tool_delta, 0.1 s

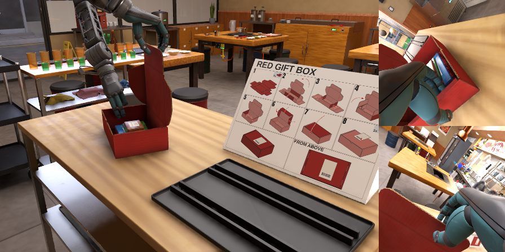R -111 144 1002, 19 98 6, 91 -20 36, 22, tips 15 29 124, 21 66 125, 4 66 125, -13 67 122. L -259 381 1103, 24 96 13, -37 -3 93, 38, tips 15 -21 124, 24 -73 125, 6 -73 125, -10 -41 66. Base. Camera 1262, 0 37 93, 100 1 0

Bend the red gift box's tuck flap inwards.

R500499508500500500495t500498500i500500501m499500500r500499500 L500499515500500500501t500500500i500500500m500499500r500500500 B500500500
